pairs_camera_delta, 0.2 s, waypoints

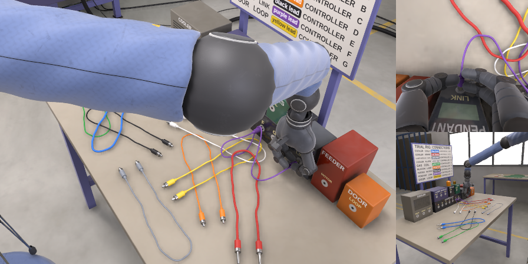R 259 93 1084, 7 67 74, -59 -57 58, 3, tips 0 -16 159, 15 8 161, -15 12 161. Base. Camera 874, 0 -71 -70

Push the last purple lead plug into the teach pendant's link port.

position x=+9 y=-5 z=+4 rotation rx=+0.0 ry=+0.4 rz=+0.2 grip=-3 thumb thumb_x=+0 thumb_y=+13 thumb_z=-8 index index_x=+0 index_y=-11 index_z=-6 middle middle_x=+0 middle_y=-12 middle_z=-7 | base forward=+0 left=+0 turn_left=+0.0
